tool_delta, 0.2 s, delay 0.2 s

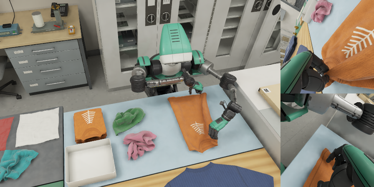R 398 1215 1208, -1 99 10, 97 -1 24, 32, tips 15 14 125, 15 79 125, 7 43 74, -10 40 66, -22 39 60. L 456 1212 823, 7 96 -28, 97 0 24, 0, tips 10 -49 120, 18 -58 125, 2 -58 126, -12 -51 121, -28 -53 109. Base. Camera 2077, 0 71 70, 100 1 0

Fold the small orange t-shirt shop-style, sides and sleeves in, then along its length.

R497513522500499500501t500499500i500500500m500500500l500500500 L500500500t510474485i502520491m502512494r500499500l500500500
